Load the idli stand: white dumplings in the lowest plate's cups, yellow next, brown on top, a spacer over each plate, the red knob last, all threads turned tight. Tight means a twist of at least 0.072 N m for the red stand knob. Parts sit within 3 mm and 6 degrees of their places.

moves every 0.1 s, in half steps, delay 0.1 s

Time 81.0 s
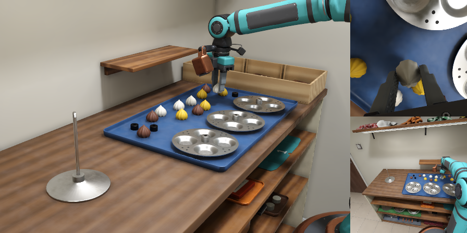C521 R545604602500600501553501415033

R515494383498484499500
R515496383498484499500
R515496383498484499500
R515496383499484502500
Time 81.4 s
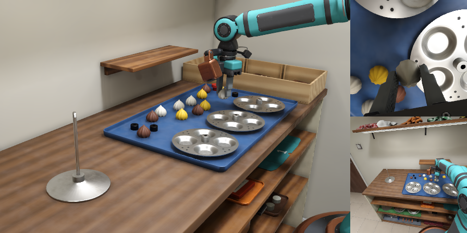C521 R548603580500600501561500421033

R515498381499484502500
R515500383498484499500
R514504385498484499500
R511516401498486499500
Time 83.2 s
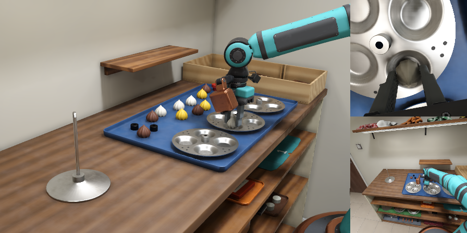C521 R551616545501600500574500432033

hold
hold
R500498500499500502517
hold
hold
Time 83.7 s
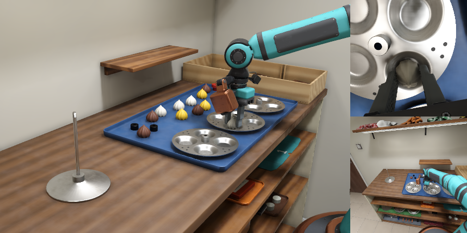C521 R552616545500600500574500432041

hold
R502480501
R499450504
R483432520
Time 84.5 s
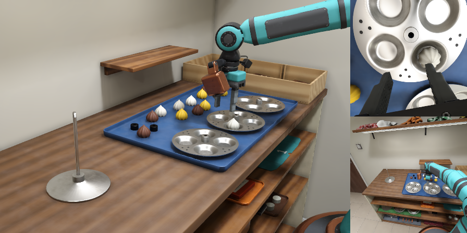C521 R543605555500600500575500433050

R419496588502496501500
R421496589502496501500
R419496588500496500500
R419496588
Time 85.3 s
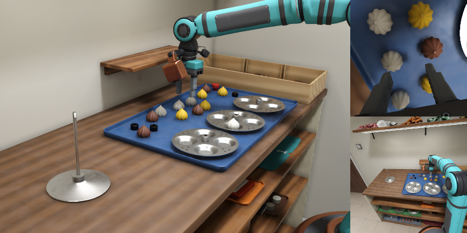C521 R512605587500600500578500437050

R481512521
hold
R502496501
hold
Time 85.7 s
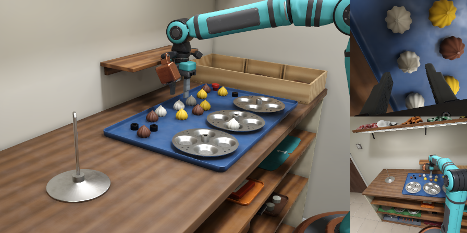C521 R508608591500600500578500437050

hold
hold
R504520499499498502497
R504540499499498502496
R502554499
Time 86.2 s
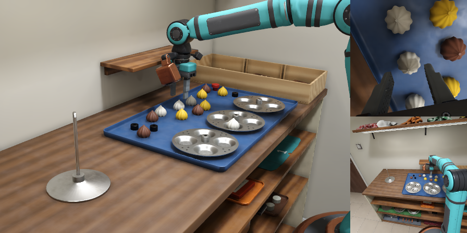C521 R508610591500600500578500438046

R502548499500500500497
R502530499
R502510501500500500497
R502500501
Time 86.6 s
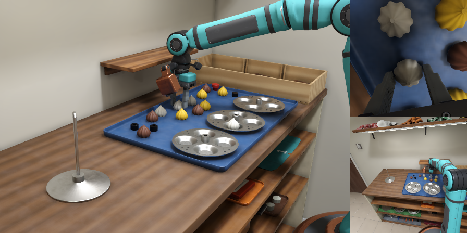C521 R508618591500600500578500438040

R502498501500500500497
hold
hold
R502498499500500500497
hold
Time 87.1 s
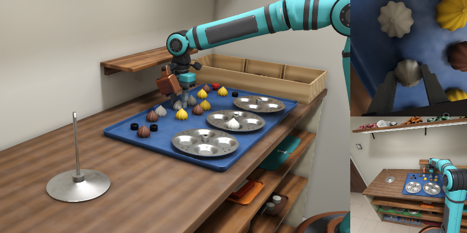C521 R508618591500600500578500438037

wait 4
R502498501500500500497
hold
hold
hold
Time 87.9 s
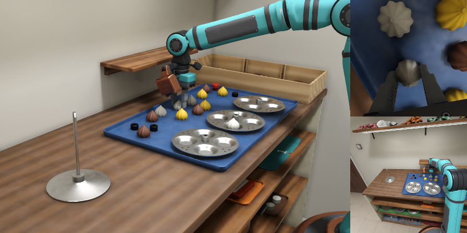C521 R508618591500600500578500438034

R504466499
R512436495
R536418479
R564428463
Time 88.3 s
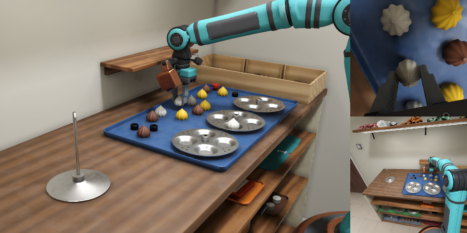C521 R509611591500600500578500438033

R587450447
R599470442
R602486439
R604492440
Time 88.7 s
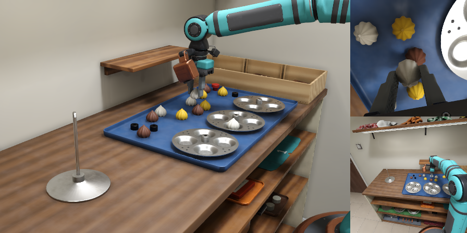C521 R525603581500600500578500438033

R605496438
R605496438
R605496438
R604496440
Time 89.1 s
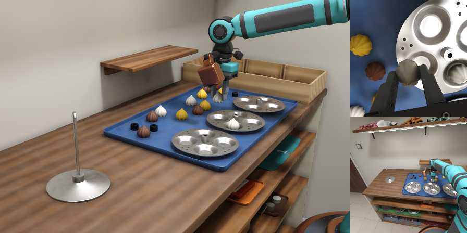C521 R544603570500600500578500438033

R602498439
R600504440
R587514449
R569520460
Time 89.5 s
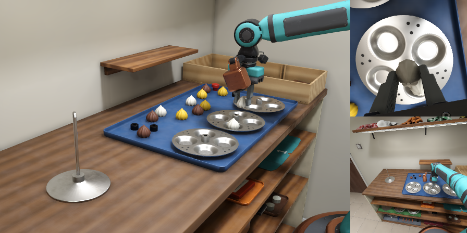C521 R563603559500600500578500438033

R541516477
R518508489
hold
hold
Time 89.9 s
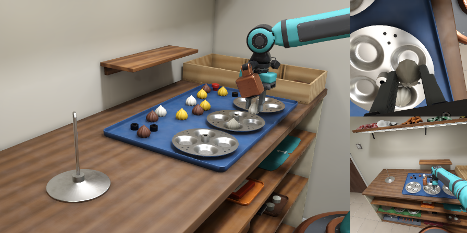C521 R570606555500600500578500438033

hold
R501518498
R501540498
R501552498
R501548498
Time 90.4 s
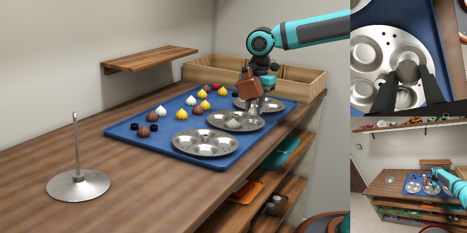C521 R569610555500600500578500438033

R501528498499500502500
hold
R502500501
hold
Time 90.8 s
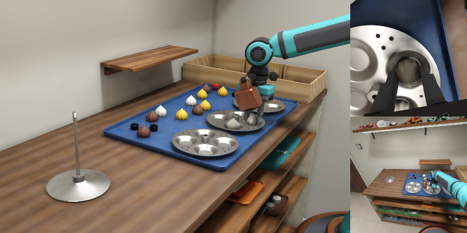C521 R569616554500600500578500438033

hold
R502498499500500500517
hold
hold
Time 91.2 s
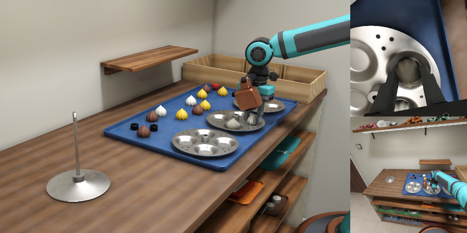C521 R569616555500600500578500438041

hold
R500492500
R498466501
R493440508
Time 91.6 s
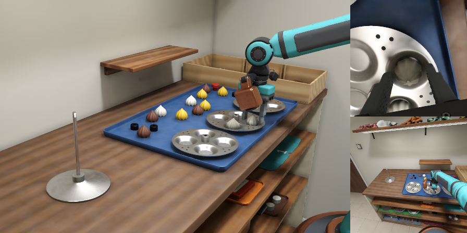C521 R569616555500600500578500438050

R472434529
R450446554
R430470573
R423486581
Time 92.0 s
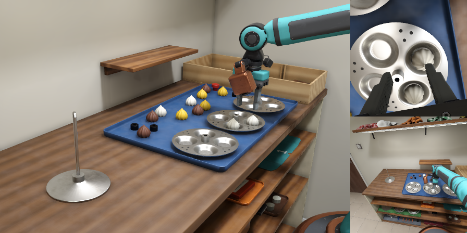C521 R563605561499600499578500438050

R422494585
R422496585
R422496585
R421496582
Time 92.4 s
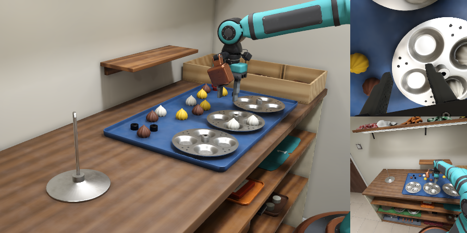C521 R548604577500600499578500438050

R420496584
R420498584
R422500585
R425504582
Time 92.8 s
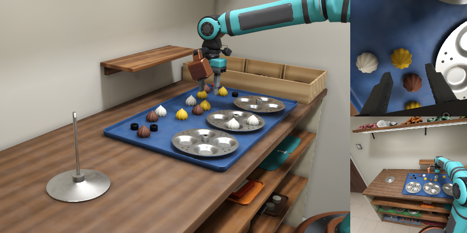C521 R533604593500600499578500438050

R435512570
R450520554
R472516531
hold
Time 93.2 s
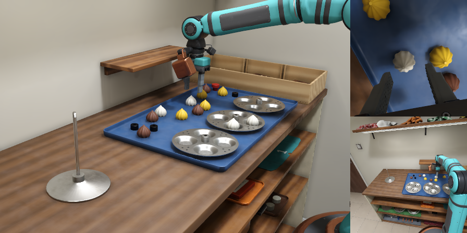C521 R521607605500600499578499438050

hold
hold
hold
R502522501500500500497
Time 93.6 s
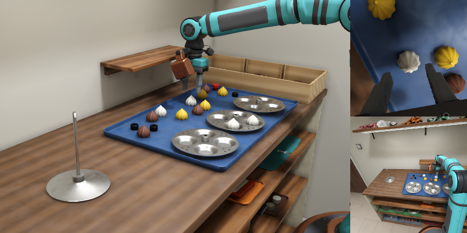C521 R520607606500600500578500438050

R502542499500500500496
R502556499
R502548499500500500497
R502530499
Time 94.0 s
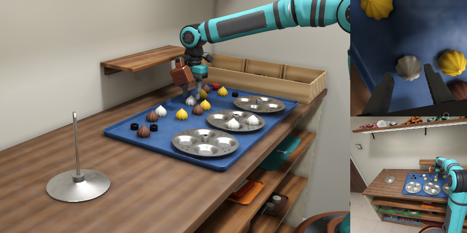C521 R520615606500600500578500438043

R502512499502500501497
hold
R502498499500500500497
hold
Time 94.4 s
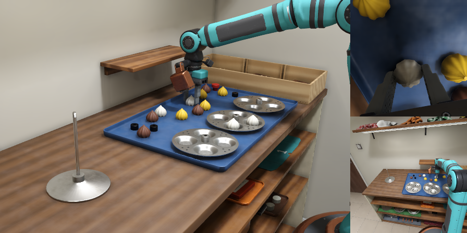C521 R520618606500600500578500438038

hold
hold
R502496501500500500497
hold
hold
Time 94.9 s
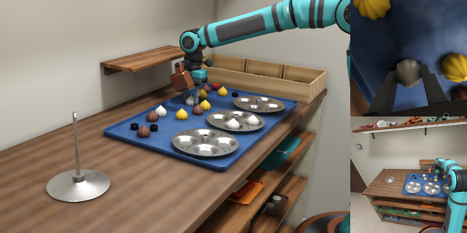C521 R520618606500600500578500438036

R502498499
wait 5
R502498501500500500497
hold
hold
R502498499
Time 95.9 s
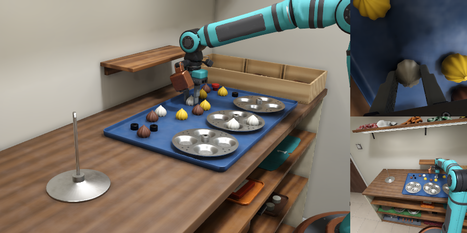C521 R520618606500600500578500438034

hold
hold
R502468499
R508438494500498500500
R527422479500486500500
